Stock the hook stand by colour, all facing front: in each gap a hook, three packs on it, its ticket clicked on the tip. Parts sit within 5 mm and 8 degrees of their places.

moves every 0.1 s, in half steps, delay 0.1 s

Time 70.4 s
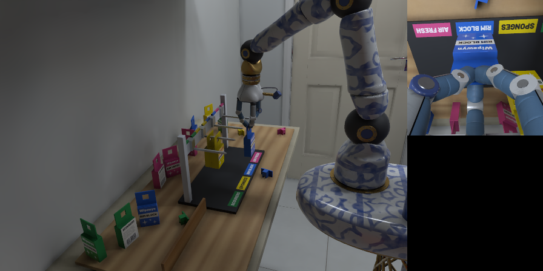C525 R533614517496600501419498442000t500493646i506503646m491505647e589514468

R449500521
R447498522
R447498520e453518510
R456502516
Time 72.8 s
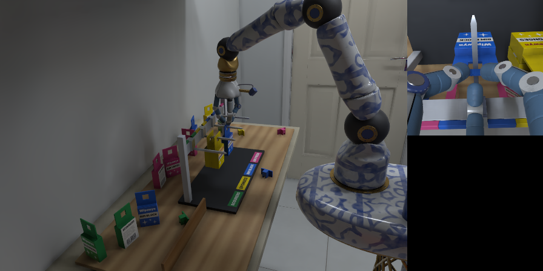C525 R515610524495600502419497441015t500484647i513508646m486508647e575519473

R462454467498512500500
R442472451498520500500
R423484439498526500500
R410488428500528500500
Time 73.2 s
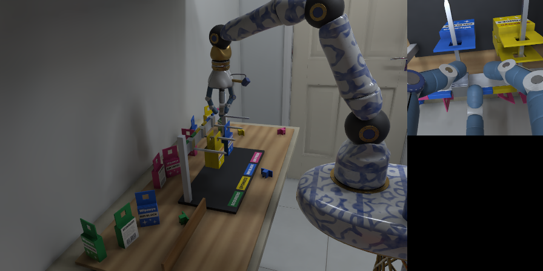C525 R507600518495600502414497449021t500481647i516510646m484509647e574519471

R406492425498530500500
R406494425498530502500
R406498425498530502500
R405500423498532502500
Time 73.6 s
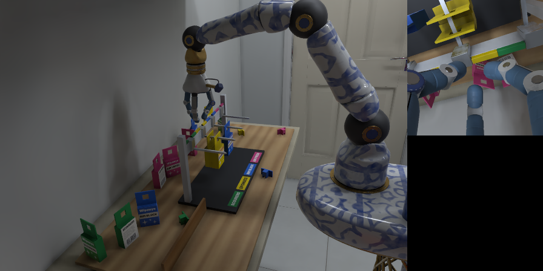C525 R487598502496600502405497470021t500481647i516510646m484509647e562525467

R405504423496532501500
R409510422496532501500
R416520418497532503500
R425528412497534503500
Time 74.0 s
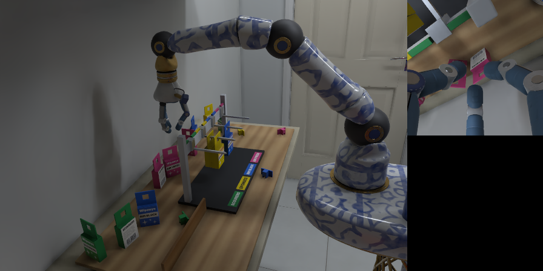C525 R466599485497600501400497493021t500481647i516510646m484509647e546536463

R439540407497536503500
R453552408497534503500
R467556413497532503500
R475552422497528503500
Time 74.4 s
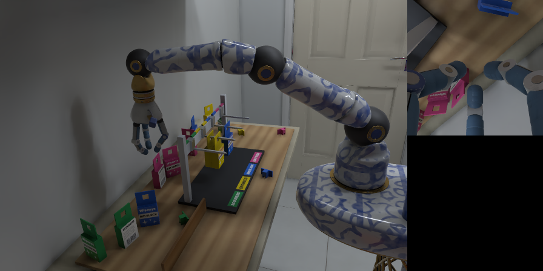C525 R452608465496600501402496519021t500481647i516510646m484509647e535550456

R483540442498522502500
R489526461498514502500
R496512482498506502500
hold
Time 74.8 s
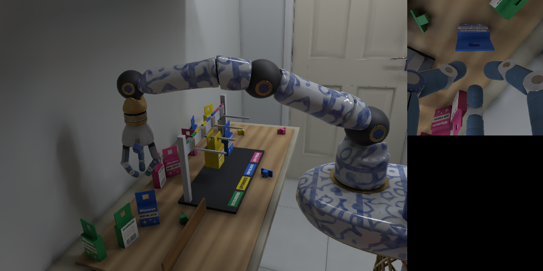C525 R448617452495600500407495535021t500481647i516510646m484509647e532556449

hold
hold
R500500500
R500510500
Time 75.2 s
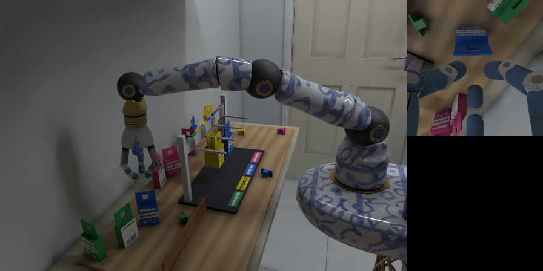C525 R448617451494600500407494536021t500481647i516510646m484509647e533555449

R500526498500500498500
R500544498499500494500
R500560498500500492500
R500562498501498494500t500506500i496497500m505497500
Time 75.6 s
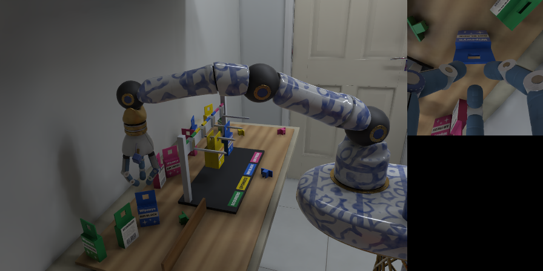C525 R448624451497600500407497536021t500481647i516510646m484509647e531558449

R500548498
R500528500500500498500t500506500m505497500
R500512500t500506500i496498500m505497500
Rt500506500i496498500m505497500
